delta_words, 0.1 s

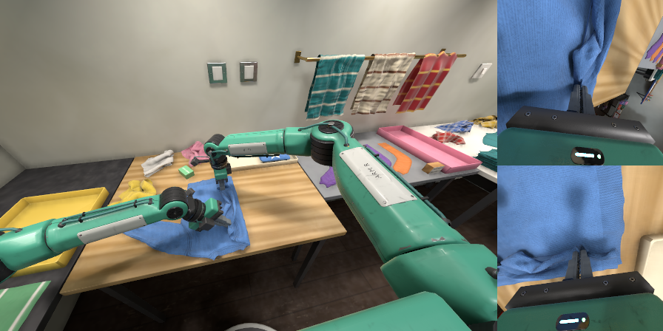R -116 529 513, 0 100 0, -26 0 97, 4. L -78 530 335, 62 76 18, 73 -65 20, 3. Base. Head -12 38. Camera 1341, 0 62 78, 100 0 0

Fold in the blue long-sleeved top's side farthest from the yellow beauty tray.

R right 0 tipaway 0 close 3 L left 1 up 1 tipaway 0 open 15 B500500500
